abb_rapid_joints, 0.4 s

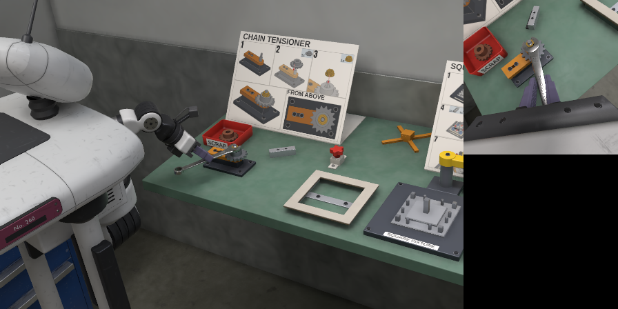R joints -100 96 83 128 87 53 -13, 676 162 83, 59 -23 -77, -32 -95 3, 17. Torso joints 564. Base. Camera -322 -1034 1000, 58 63 -51, 68 -72 -12
MoveAbsJ [-99.9,96.0,82.5,128.4,87.0,53.1,-12.8], vmax, fine, tool0;
g_MoveTo 17.2;
Set_torso [563.8];
Set_base [0.0,0.0,0.0];

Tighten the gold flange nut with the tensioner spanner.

MoveAbsJ [-96.8,90.3,81.0,114.9,73.7,60.0,19.3], vmax, fine, tool0;
g_MoveTo 0.0;
Set_base [0.0,0.2,0.0];
